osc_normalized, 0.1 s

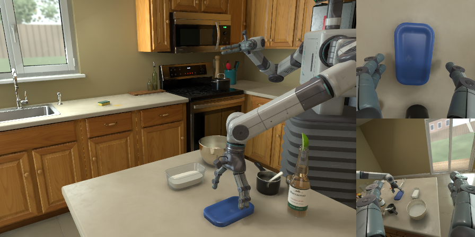R 421 -36 518, 50 86 -8, 85 -50 -17, 126, tips 0 -75 146, 12 74 147, -12 74 147. L 414 619 67, 10 9 -99, 71 -70 0, 120, tips 0 69 145, 12 -68 146, -12 -68 147. Camera 394 1434 553, 21 -94 -27, -98 -22 -2

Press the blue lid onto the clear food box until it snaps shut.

[0.004, 0.000, -0.001, 0.000, 0.000, 0.000, -1.00, 0.000, 0.000, 0.000, 0.000, 0.000, 0.000, 0.000, 0.000, 0.000, 0.000, 0.000, 0.000, 0.000, 0.000, 0.000, -0.90, 0.000, 0.000, 0.000, 0.000, 0.000, 0.000, 0.000, 0.000, 0.000]
